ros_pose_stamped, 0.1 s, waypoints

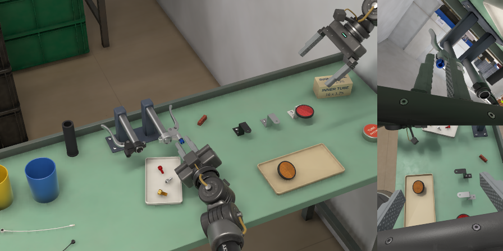R 410 -473 294, 56 48 -68, 75 -64 16, 110. L 698 -254 110, 70 -71 -5, 60 63 -49, 19. Camera 252 867 1305, 26 -68 -68, -93 -36 0
right_pose: {position: {x: 0.4101, y: -0.4733, z: 0.2943}, orientation: {x: -0.817, y: -0.413, z: -0.390, w: 0.096}}
right_gripper: {position: 0.1100}
left_pose: {position: {x: 0.6978, y: -0.2536, z: 0.1097}, orientation: {x: 0.100, y: 0.718, z: -0.419, w: 0.548}}
left_gripper: {position: 0.0186}

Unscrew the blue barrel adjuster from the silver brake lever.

right_pose: {position: {x: 0.4099, y: -0.4731, z: 0.2945}, orientation: {x: -0.817, y: -0.413, z: -0.390, w: 0.096}}
left_pose: {position: {x: 0.6981, y: -0.2533, z: 0.1096}, orientation: {x: 0.475, y: 0.548, z: -0.054, w: 0.686}}
